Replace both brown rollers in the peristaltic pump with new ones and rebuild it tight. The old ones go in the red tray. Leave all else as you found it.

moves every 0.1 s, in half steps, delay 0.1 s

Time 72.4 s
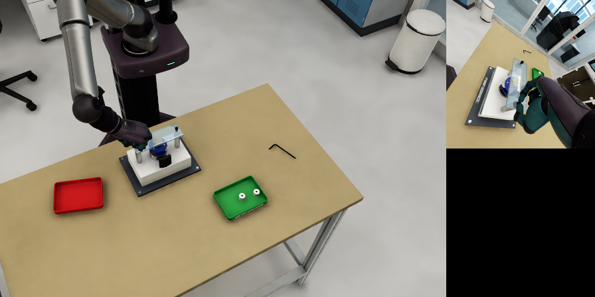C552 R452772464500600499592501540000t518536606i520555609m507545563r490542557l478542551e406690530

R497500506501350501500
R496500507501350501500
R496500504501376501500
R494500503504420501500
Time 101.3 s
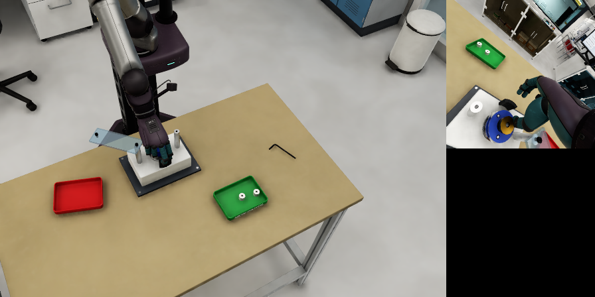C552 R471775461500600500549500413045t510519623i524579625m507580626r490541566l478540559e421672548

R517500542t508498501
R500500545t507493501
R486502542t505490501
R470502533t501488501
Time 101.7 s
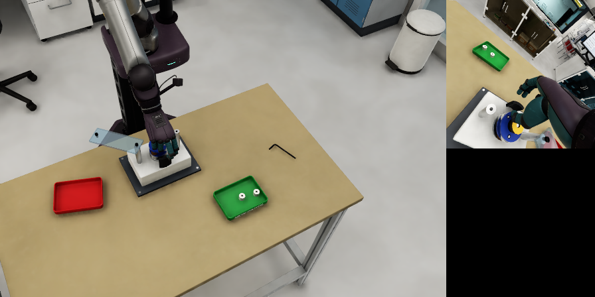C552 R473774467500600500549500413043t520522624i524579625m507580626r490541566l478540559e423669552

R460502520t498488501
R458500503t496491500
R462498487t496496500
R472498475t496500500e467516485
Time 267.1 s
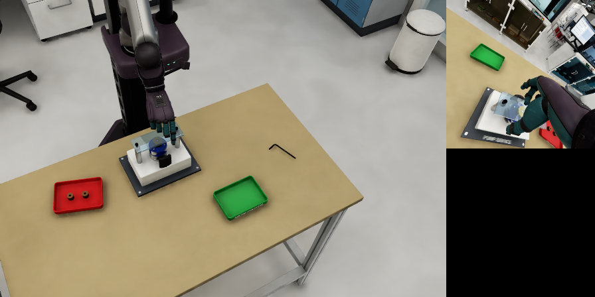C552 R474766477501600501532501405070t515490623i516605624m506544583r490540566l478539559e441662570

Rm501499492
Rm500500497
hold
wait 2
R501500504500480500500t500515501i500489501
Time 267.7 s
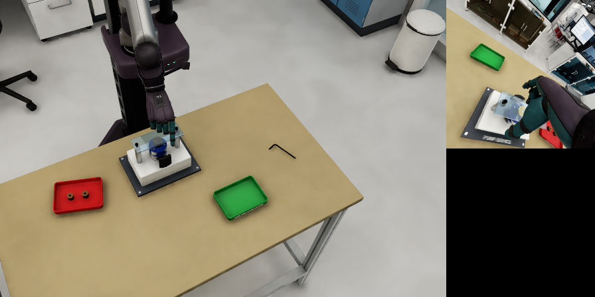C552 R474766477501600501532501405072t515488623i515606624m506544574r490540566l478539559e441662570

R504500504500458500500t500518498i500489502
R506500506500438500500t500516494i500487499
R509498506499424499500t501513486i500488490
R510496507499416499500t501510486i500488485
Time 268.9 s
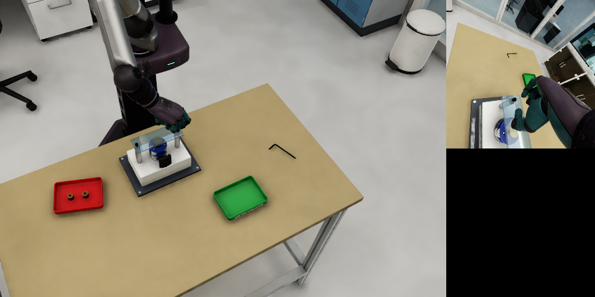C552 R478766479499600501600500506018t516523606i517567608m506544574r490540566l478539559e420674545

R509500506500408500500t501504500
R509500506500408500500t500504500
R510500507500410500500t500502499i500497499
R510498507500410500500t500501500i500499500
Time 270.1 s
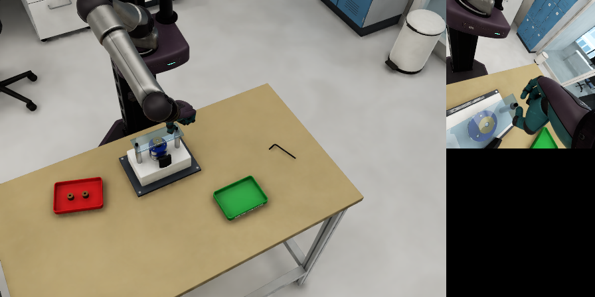C552 R481768480499600500548500588010t517530606i518564608m506544574r490540566l478539559e424690523

hold
hold
hold
hold
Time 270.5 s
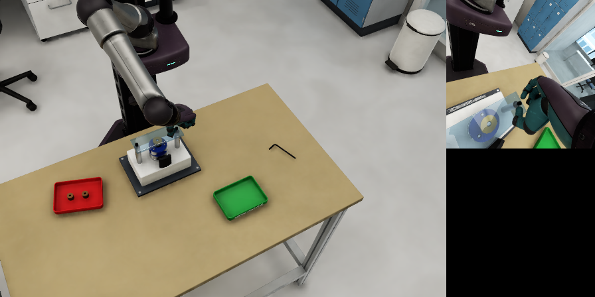C552 R481771480499600500548500588010t517530606i518564608m506544574r490540566l478539559e424690522

R500500503500472500500
R499500504500444500500
R501500504500420500500
R500498503500416500500t500505500i500495500
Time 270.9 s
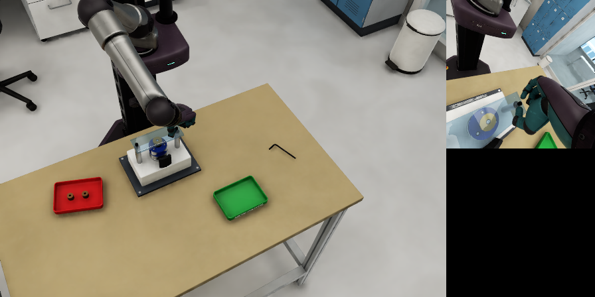C552 R481771481500600500532500595010t517530606i518564608m506544574r490540566l478539559e427693519

R499498504500436500500
Ri500495500
Ri501495500
R499498501i501495500
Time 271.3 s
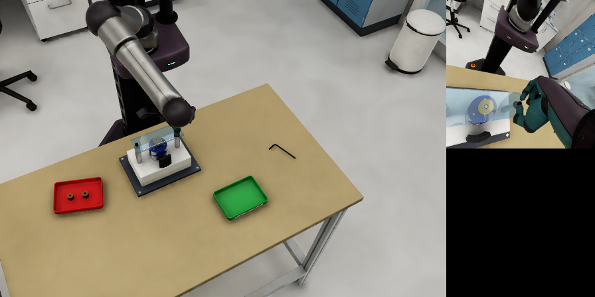C552 R481771481500600500499500600002t517534606i518559608m506544574r490540566l478539559e431695517

Rt501502500i501495500
Rt500503500i500495500
Rt500503500i500500499
Rt500500499i500497498
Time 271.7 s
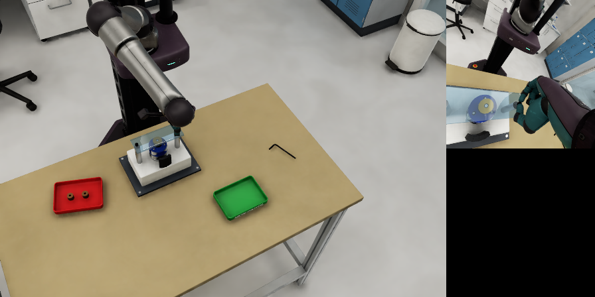C552 R481771481500600500498500600000t517536607i519556609m506544574r490540566l478539559e431695517

Rt501502498i501495497m500500498r500501498l501500499
R499500501500508500500m500500497l501501498
R500500500499548501500t500503498i501494497m500500497r500500497l501500497
R499500499500594500500t500504498i501494497m500500497r500500497l500500497
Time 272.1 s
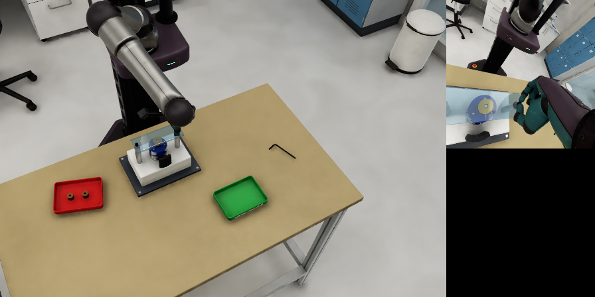C552 R481771481499600500511501599000t518536606i519555608m506544571r490540563l479539557e430694517

R499500496500632500500t500505498i501493497m500500497r500500497
R497500497500648500500t500506498i501493496m500500497r500500497l500501498
R496500496500656500500i502492495m500500497r500501498l501501498
R496500496501658499500t501507497m500500497r500501498
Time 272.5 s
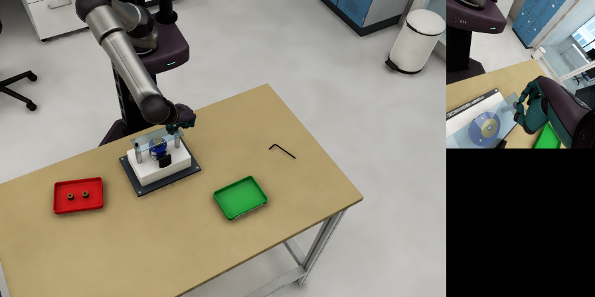C552 R482771480498600500571501570000t518536606i519555608m506544568r490541560l479540554e421686527

R494500497500658497500t501508496i502491495m500500497r500501498l500501498
R493500499500658497500
R493500501499658499500t500509495m500501498r500501498l500501498
R492502503500656500500
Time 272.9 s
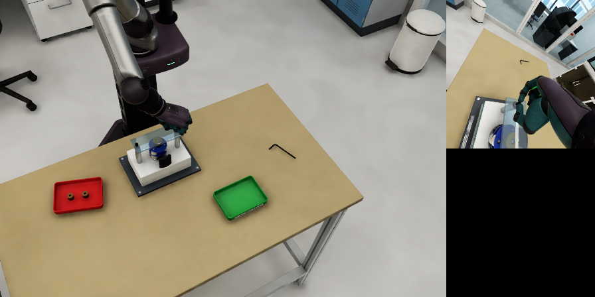C552 R481771480499600501600501491000t518535606i521554608m506544564r490542558l478541552e421673546

R492500503499636499500
R493500504499614499500i500491494m500500499r499501499
R493502504499598499500
R494502506499586501500
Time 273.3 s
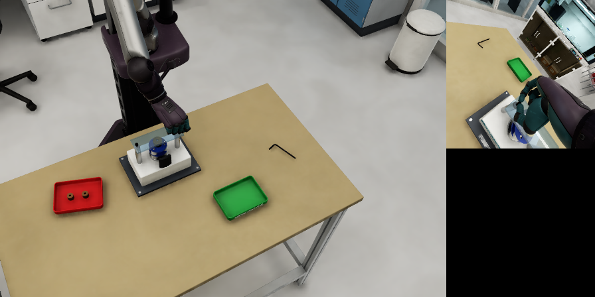C552 R481771480500600502571501430000t517536606i519555608m506545563r490543557l478542551e432665561

R493500504497572500500
R496500504499560499500
R496500504499554499500
R496500504500550500500
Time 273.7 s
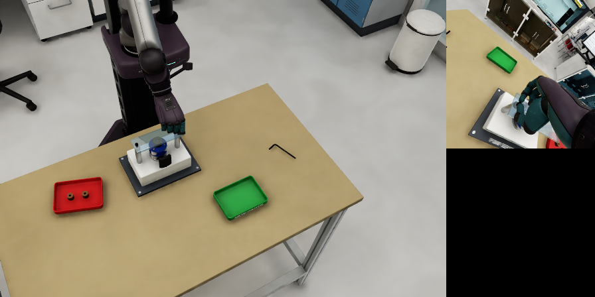C552 R480771480500600501541501409000t517536605i519555608m506545563r489543557l478542551e443663567

R496500504500550500500
R496500504500550500500
R497500506500554500500
R497500506500560500500
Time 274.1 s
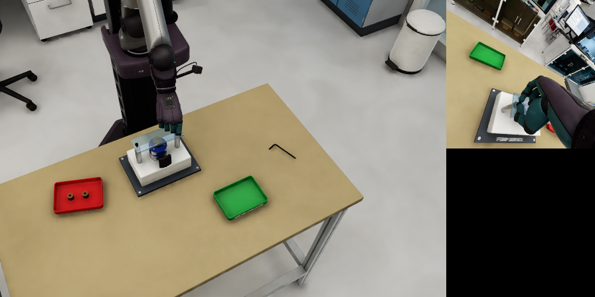C552 R480771480501600501514501401000t517536605i519555608m506545563r489543557l478542551e451663571

R497500506499566501500
R497500506499568501500
R497500506499580501500t501508496
R497500506499604501500
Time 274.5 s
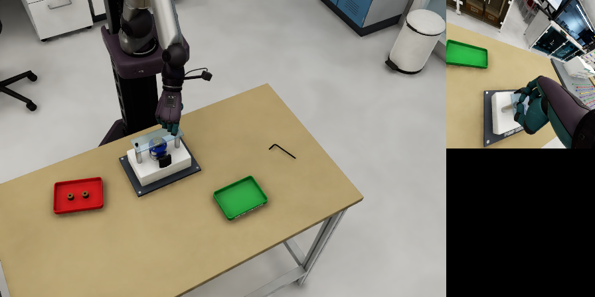C552 R480771480501600501477501403000t517536606i519555608m506545563r489543557l478542551e461664573

R497500506499630501500e602534480
R499500507499646501500
R501500507499654501500
R501500507500656500500
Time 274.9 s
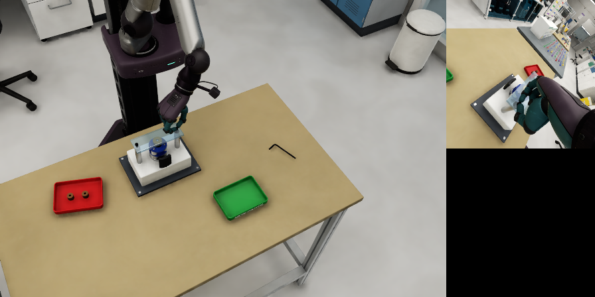C552 R480771481501600500417501444000t517536606i519555608m506545563r489543557l478542551e477671569

R503500506501656501500
R504500504503656500500
R504502504503656500500
R506502503501656499500
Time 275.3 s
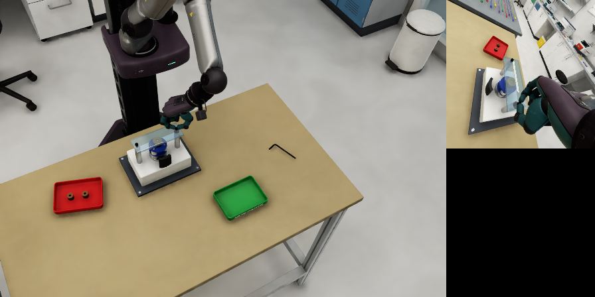C552 R480771481500600499404501528000t517536606i519555608m506545563r489543557l478542551e491683556

R504502501501638499500t501505498i501494497
R503500500501592499500t500501500i500499500
R501500501503548500500t500498500i500502500
Rt500496500i500504500
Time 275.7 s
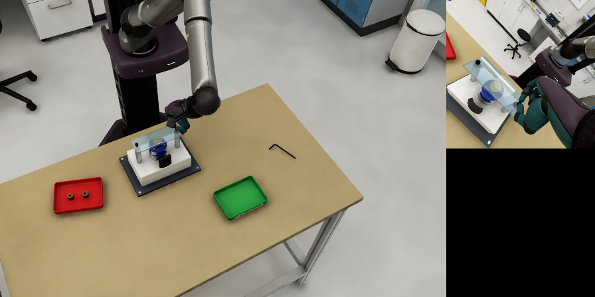C552 R481771481499600499436500577000t517536606i519556609m506545563r489543557l478542551e493691545

Rt500493502i499509500m500500502r500499501l500499501
Rt500496500i499508499m500499506r500498504l500498504
Rt500498500i499504499m500500506l500499503
Rm500500506l501498503
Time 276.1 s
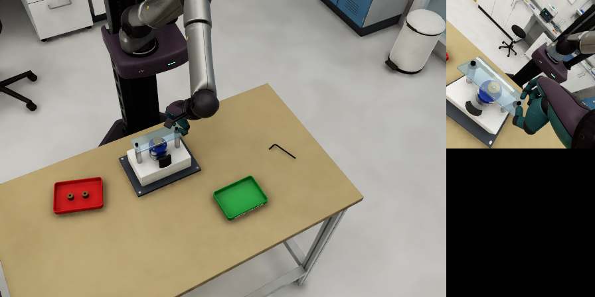C552 R481771482499600500438500579009t517530606i518564608m506544568r490541560l478540554e493691544

R497500500499482499500m500500505r501498503l501499504
R496500501499438499500m500499504r501498503
R494500503499394499500m500500502r500500502l500501503
R494498503500362500500m500500501r500500502l500500502
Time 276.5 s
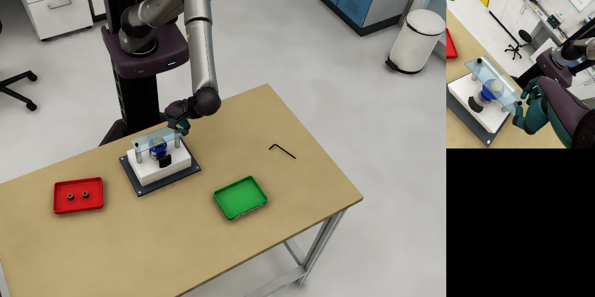C552 R481772481500600499420501560009t517530606i518564608m506543573r490539563l479539558e493688549

R494498503500350500500m500500501
R494496500500344503500r500500502
R494498500499342501500r500501501
R497498500499342501500
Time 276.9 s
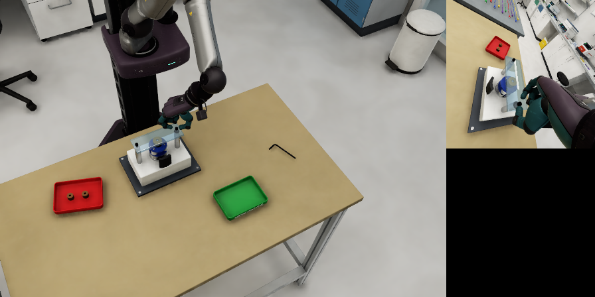C552 R480771481501600500402501481009t517530606i518564608m506543574r490539565l478539560e486676564

R499500499499342501500r500501501
R499500499499342501500
R500500500497352500500
R500498503497378500500
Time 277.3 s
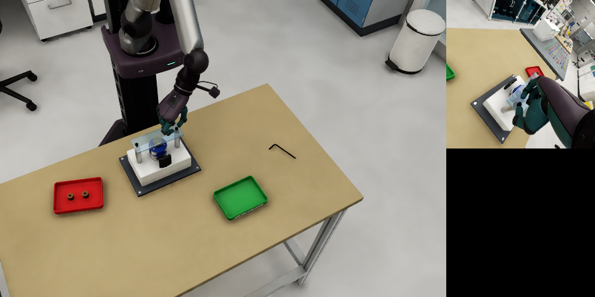C552 R480772480500600501459501409009t517530606i518564608m506543574r490540566l478539560e468666572

R500498503497404500500
R500498500499420499500
R499498499499428499500
R499496499499434499500
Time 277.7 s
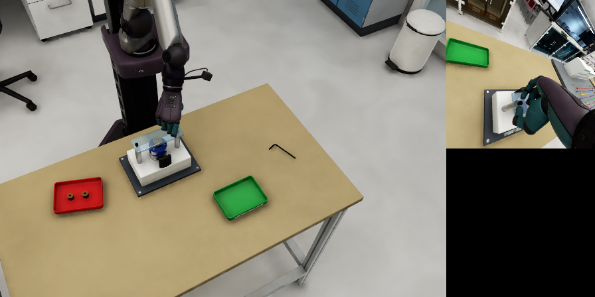C552 R480772481500600502499502400009t517530606i518564608m506543574r490540566l479539560e456663572

R496496499499438499500
R497496500499442499500e445498482
R496496499499444499500
R499496499497446500500
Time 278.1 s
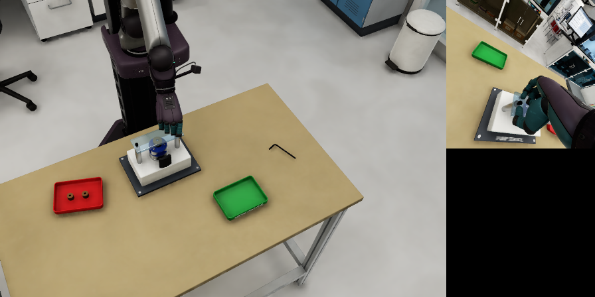C552 R480772481500600502531502405009t517530606i518564608m506543574r490540566l479539560e447663569

R499496499497442500500e452504472
R500498500499432499500
R501498499499420499500
R503496497500412497500
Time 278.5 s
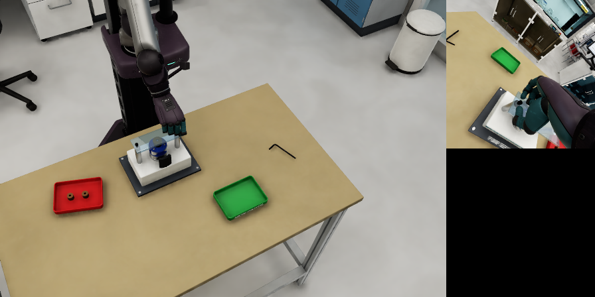C552 R480772480499600501567502426009t517530606i518564608m506543574r490540566l479539560e439664564

R503496497500396497500
R503496500500376497500
R501498501500358497500
R500500503499348499500
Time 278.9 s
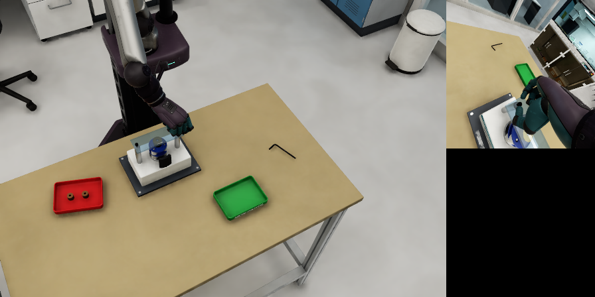C552 R481771480499600501599501485009t517530606i518564608m506543574r490540566l479539560e430669551

R499500501500344500500
R497502503500344500500
R497502506501344501500
R497502506501344501500e539574401
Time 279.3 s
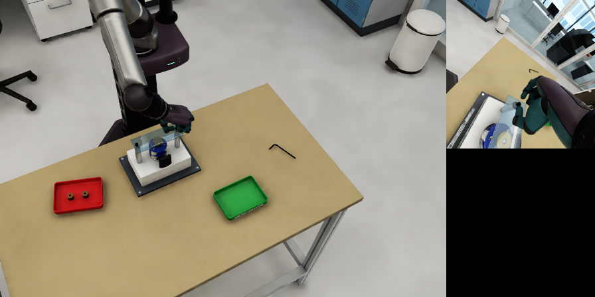C552 R482771480500600499582500557009t517530606i518564608m506543574r490540566l479539560e427680532

R497502506501344504500e549570414
R497502506501346504500
R499500504501378504500
R499500501501426504500
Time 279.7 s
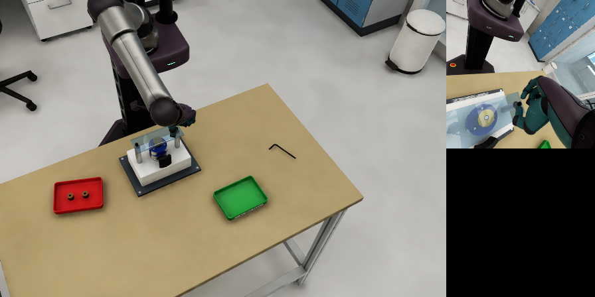C552 R482771481501600500513500599009t517530606i518564608m506543574r490540566l479539560e434690521

hold
R499500501500488503500
R499500501
hold
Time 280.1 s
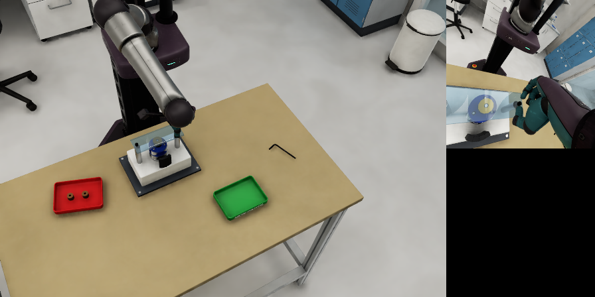C552 R481771481500600500498500600009t517530606i518564608m506543574r490540566l479539560e436691519

hold
Rt500505500i500495500
hold
Ri500495500
Ri500495500
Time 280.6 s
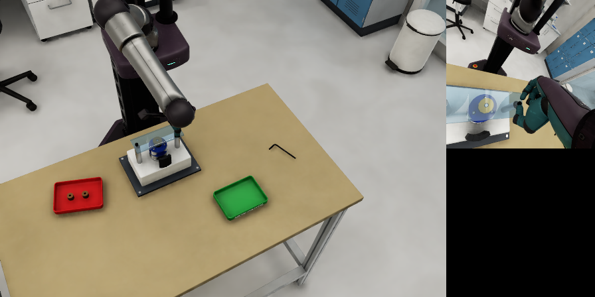C552 R481772481499600500498500600003t517534606i518560608m506543574r490540566l479539560e436691519

Rt500501500i500495500
Ri500495500
Rt500498500i500499500
Rt501502498i501497497m500500499r500500499l500500499
R499500501500514500500m500500497r500500497l501501498
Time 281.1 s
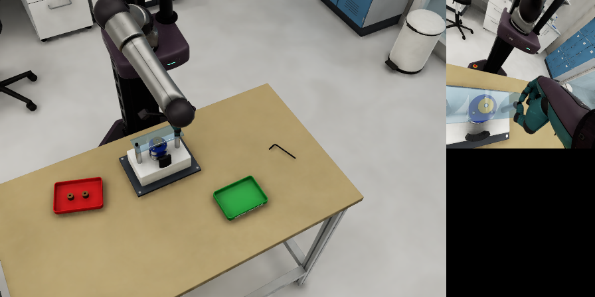C552 R481771481499600500498500600000t517534606i519556608m507543574r490540566l478539560e436691519

R497500500500558500500t501503499i501496498l501500497
R499500499500602500500t500503499m500500497r500500497l500500498
R497498497500636500500t500504499i500495499m500500497r500500497l500500498
R497500497500650500500i500495498m500500497l500501498
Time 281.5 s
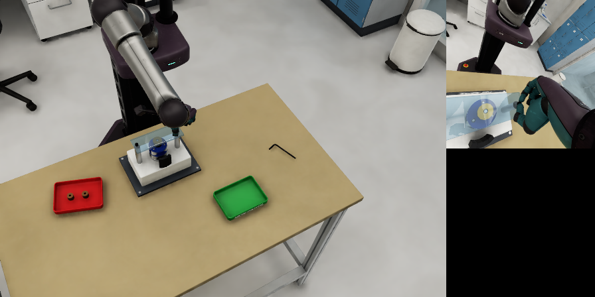C552 R482771481499600500540501591000t517536605i519555608m507543570r490540562l479539556e431687523

R496500496500656500500t501505498i501494497m500500497r500501498
R494500497499658499500t501507497i501493496r499501498l500501498
R494500497500658497500m500501498
R493500499500658497500t501508497i501492496m500501498r500501498l500501498
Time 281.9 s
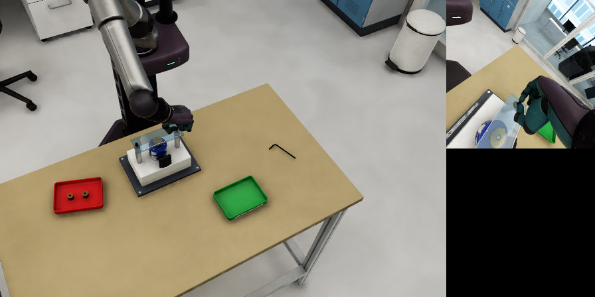C552 R482771480499600500592501539000t517536606i519555608m507544567r490541560l478540554e426676538

R492500500499658499500
R492500503500652500500t502509496i502491495m500500498r500501498l500501498
R492502503500634500500
R493502504499614499500
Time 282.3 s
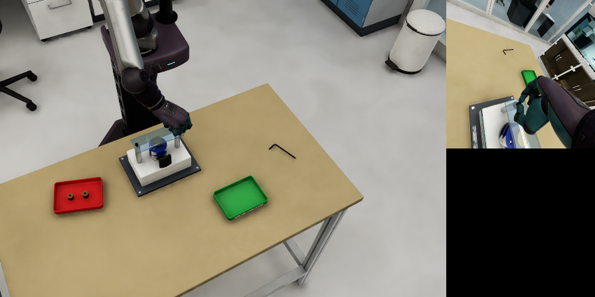C552 R481771480499600501590501456000t517536606i519555608m507544564r490542558l478542552e432666556

R494502506499600499500m500501499r500501498
R494502506497586500500
R496502507499572499500
R497502506499562499500
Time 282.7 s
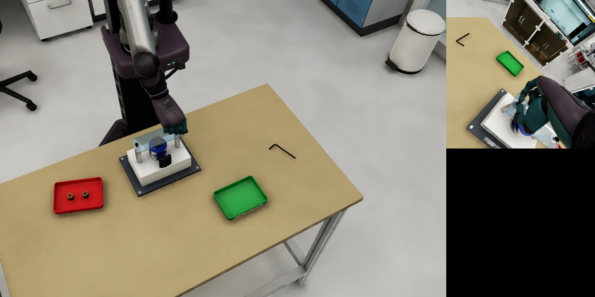C552 R480771480500600501550501413000t518536606i520555608m507545563r490543556l478542551e442663566

R499502507500556500500e552496530
R499502507500554500500
R499502507500556500500e551502522
R499502507500558500500
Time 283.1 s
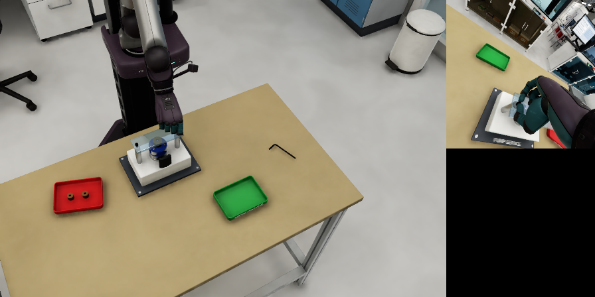C552 R480771480501600501524501403000t518536606i520555608m507545563r490543556l478542551e450663570

R500502506499562501500
R500502506499564501500
R500502506499566501500
R500502506499580501500
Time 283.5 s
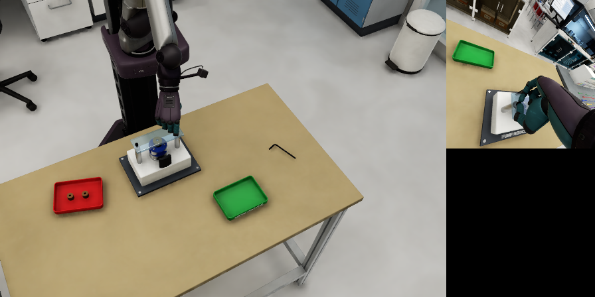C552 R480771480502600501486501401000t518536606i520555608m507545563r490543556l478542551e458664573

R500502506500606503500
R500502506500630503500
R501502507500646503500
R503502506500654503500
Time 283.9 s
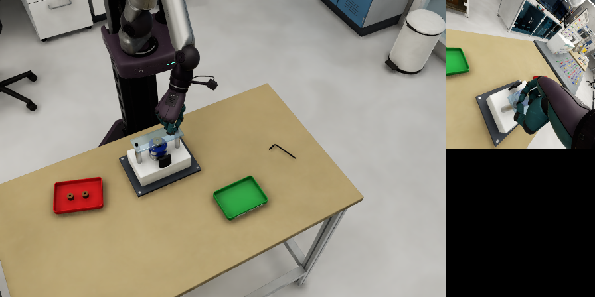C552 R480771481501600500437501422000t518536606i520555608m507545563r490543556l478542551e474669571

R504502504501656501500
R504502504500656500500
R506502503500656500500
R506502503503656500500
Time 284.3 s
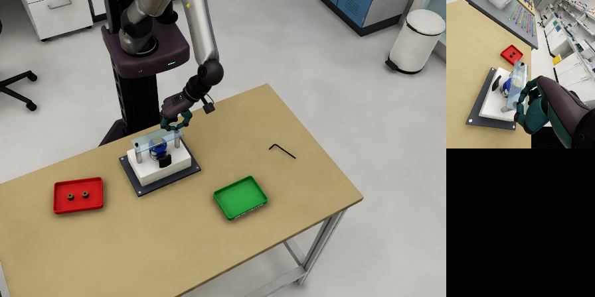C552 R480771481501600498400501497000t518536606i520555608m507545563r490543556l478542551e490681560

R506502500503656500500
R504502499504634499500t501505498i500495497
R501502499503588500500t500501500i500499500
Rt500498500i500502500
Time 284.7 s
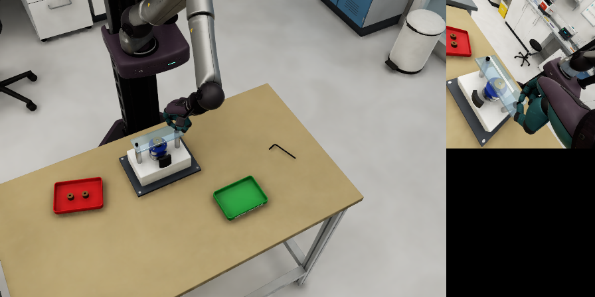C552 R481771481499600499429501571000t517536606i519555608m507545563r490543556l478542551e494691546

R500502500501516499500t500495500i500504500
Rt500492501i499509500m500499502r500499502l500499501
Rt500496500m500499505r500498504l500498504
R497498503t500499500i499504499m500500506r500499503l501498505
